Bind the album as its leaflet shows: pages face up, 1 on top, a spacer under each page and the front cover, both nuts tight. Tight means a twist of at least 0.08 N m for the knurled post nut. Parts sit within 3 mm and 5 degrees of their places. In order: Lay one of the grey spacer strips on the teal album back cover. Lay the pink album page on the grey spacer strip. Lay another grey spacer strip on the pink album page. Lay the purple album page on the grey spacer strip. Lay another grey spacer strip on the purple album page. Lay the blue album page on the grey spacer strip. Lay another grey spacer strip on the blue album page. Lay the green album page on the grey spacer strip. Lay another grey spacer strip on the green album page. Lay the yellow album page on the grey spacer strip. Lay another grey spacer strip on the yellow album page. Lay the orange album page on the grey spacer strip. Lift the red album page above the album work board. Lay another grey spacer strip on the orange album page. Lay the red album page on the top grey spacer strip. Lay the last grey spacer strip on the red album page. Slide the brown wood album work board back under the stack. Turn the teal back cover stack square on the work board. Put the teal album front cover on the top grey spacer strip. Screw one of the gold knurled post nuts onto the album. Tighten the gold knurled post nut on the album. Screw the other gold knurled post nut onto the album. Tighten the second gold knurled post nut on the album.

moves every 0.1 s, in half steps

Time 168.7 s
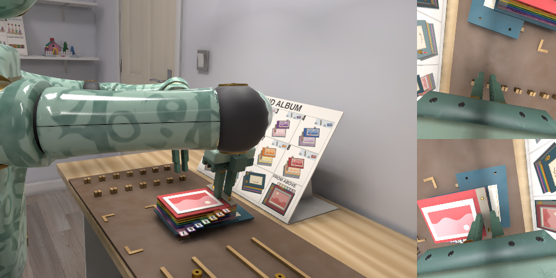C514 R515585447491599514585500552017e511521367 L488586490509598485415500447013e415539523

R520504457502504501500 L528498463502506501500
R530504437502506501500 L542496444502508501500
R533504427500508503500 L546496435502508501500
R528502436500506503500 L539498444502506501500
R520500453502506501500 L527496460502504501500
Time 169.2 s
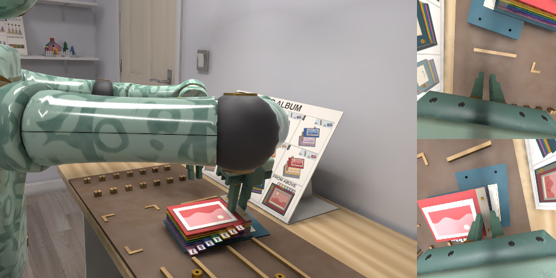C514 R522586432490598516588501548017e512522353 L498585476506599486412499453013e428537512

R508500476 L514496481
R503500490 L505498494500502500500
R502502494496500499500
L498500499
hold
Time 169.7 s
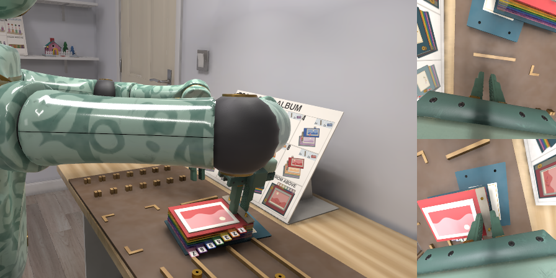C514 R523586430489598518589501546017e512522350 L500585474505599486411498454013e430537510

R503502490 L501498496
R509504474500502500500 L510498480503502500500
R516508455500504500500 L520496463504504501500
R525512434502506501500 L532496444506506502500
R528514426503508502500 L537494438506506502500
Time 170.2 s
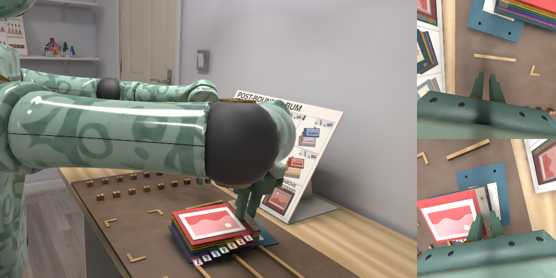C514 R526586421489597521590501544017e510523342 L505585465504599489410499457013e435535503

R524516435503508502500 L531496446504506501500
R517518450502506501500 L523496460504504501500
R510514470 L513498480503502500500
R505514484
hold
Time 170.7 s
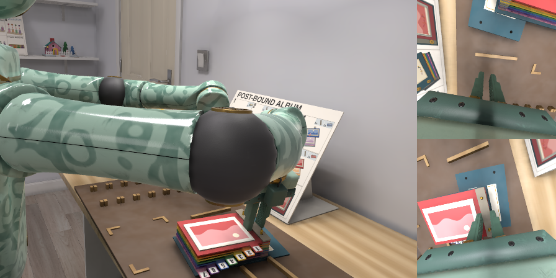C514 R529586414489597523591501542017e508524334 L509584459503600491409499459013e441533493

hold
hold
hold
L504500498
hold
L504500498
